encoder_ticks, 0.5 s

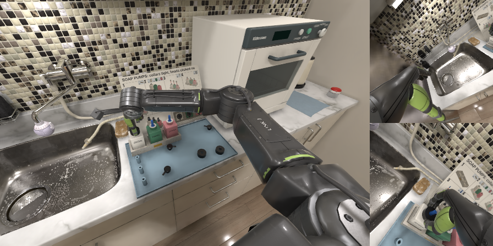R joints 87 24 -87 88 53 -76 69, 591 -58 978, -1 1 -100, 100 -1 -1, 32, tips 15 24 124, 24 70 125, 6 72 125, -9 41 57, -21 40 53. L joints 11 107 31 102 105 -91 21, 363 422 1268, 0 0 -100, -100 0 0, 96, tips 15 12 123, 21 -106 124, 4 -106 125, -13 -107 122, -28 -104 102. Torso joints 428. Base. Head -28 41. Camera 97 -38 1405, 66 -36 -66, -47 -88 0
3033,2318,1054,3044,2654,1188,2828,32,15,24,124,24,70,125,6,72,125,-9,41,57,-21,40,53,2173,3262,2401,3213,3248,1017,2281,96,15,12,123,21,-106,124,4,-106,125,-13,-107,122,-28,-104,102,428,0,0,2048,1729,2515

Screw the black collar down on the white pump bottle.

3025,2172,1068,2900,2608,911,3188,18,15,26,124,24,68,125,6,71,125,-10,41,57,-21,41,52,2173,3264,2402,3215,3249,1017,2284,96,15,12,123,21,-106,124,4,-106,125,-13,-107,122,-28,-104,102,428,0,0,2048,1729,2515
